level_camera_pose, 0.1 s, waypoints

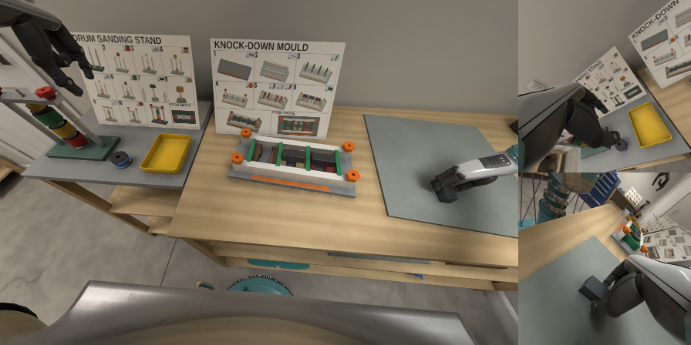R 544 443 248, 0 100 0, -99 0 16, 15, tips 15 25 124, 15 66 126, 7 44 74. L -335 168 328, 0 100 1, 18 1 -98, 26, tips 15 -18 124, 15 -76 125, 6 -43 74. Base. Camera 1293, 0 82 57, 100 0 0
R636611312500600500401500516015t500500500i500500500m500500500 L416542332500600501518501402026t500500500i500500500m500500500 B500500500

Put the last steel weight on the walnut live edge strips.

R636610312500600500401500517000t501516496i503483494m500500497 L416542332500600501517501401027t501501500i499500500m500500499
